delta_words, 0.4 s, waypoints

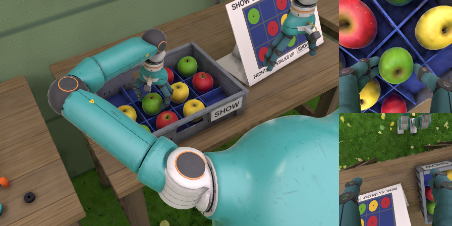R 312 623 796, 0 100 0, -94 0 -34, 126, tips 0 -75 146, 12 74 147, -12 74 147. L -100 786 813, -10 99 2, -96 -11 26, 62, tips 0 41 146, 12 -37 147, -12 -38 146. Base. Camera 852, -4 72 69, 100 6 0

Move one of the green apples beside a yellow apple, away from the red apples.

R near 1 L left 7 up 65 away 2 tipaway 0 close 15t500486498i500510499m500511499 B500500500
